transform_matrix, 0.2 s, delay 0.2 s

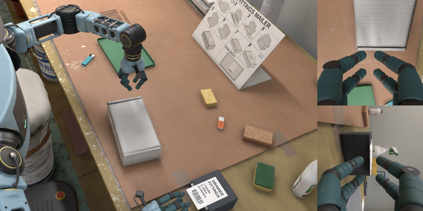R 552 -328 69, 98 18 -6, 6 1 100, 20, tips 18 -18 131, 19 18 131, -19 18 131, -19 -18 131. L 500 143 149, 2 0 -100, -100 -4 -2, 13, tips 19 14 131, 19 -14 131, -19 -15 131, -19 14 131. Base. Camera 270 -739 1061, 24 62 -75, 96 -28 8
right matrix: -0.180 0.056 0.982 0.552 0.984 0.009 0.180 -0.328 0.001 0.998 -0.057 0.069; gripper: 0.020; thumb: 0.018 -0.018 0.131; index: 0.019 0.018 0.131; middle: -0.019 0.018 0.131; ring: -0.019 -0.018 0.131
left matrix: 0.038 -0.999 0.018 0.500 -0.999 -0.038 -0.003 0.143 0.003 -0.018 -1.000 0.149; gripper: 0.013; thumb: 0.019 0.014 0.131; index: 0.019 -0.014 0.131; middle: -0.019 -0.015 0.131; ring: -0.019 0.014 0.131
base: 0.000 0.000 0.000

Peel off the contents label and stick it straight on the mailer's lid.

right matrix: -0.180 0.056 0.982 0.565 0.984 0.010 0.180 -0.327 0.001 0.998 -0.057 0.068; gripper: 0.016; thumb: 0.018 -0.015 0.131; index: 0.019 0.015 0.131; middle: -0.019 0.015 0.131; ring: -0.019 -0.015 0.131
left matrix: 0.038 -0.999 0.018 0.499 -0.999 -0.038 -0.003 0.143 0.003 -0.018 -1.000 0.148; thumb: 0.019 0.015 0.131; index: 0.019 -0.015 0.131; middle: -0.019 -0.014 0.131
